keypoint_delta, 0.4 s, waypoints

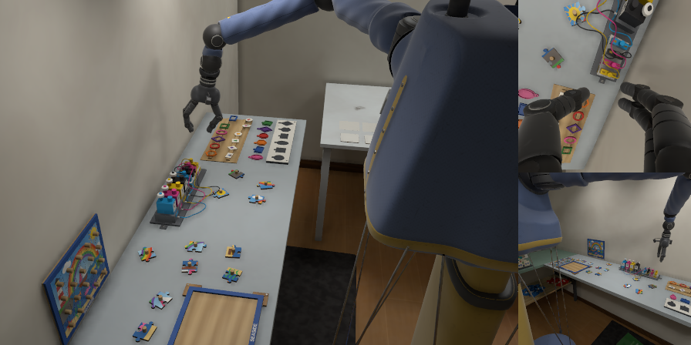R -219 836 1670, -19 98 -4, -97 -20 -15, 50, tips 0 -37 176, 15 36 178, -15 35 178. Base. Camera 1842, 1 53 85, 100 -1 0

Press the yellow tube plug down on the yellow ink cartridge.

R505489499506500500497500498t500500500i500500500m500500500 B500500500
